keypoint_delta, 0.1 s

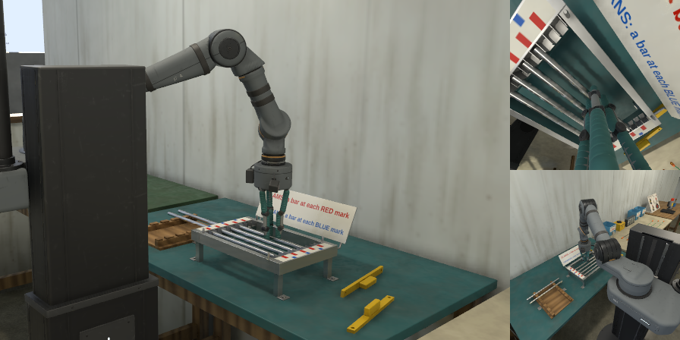R 54 497 1531, 0 100 -1, 73 0 68, 19. Base. Camera 580, 0 20 98, 100 -2 0

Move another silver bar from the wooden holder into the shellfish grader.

R500500500489500490511500510 B500500500
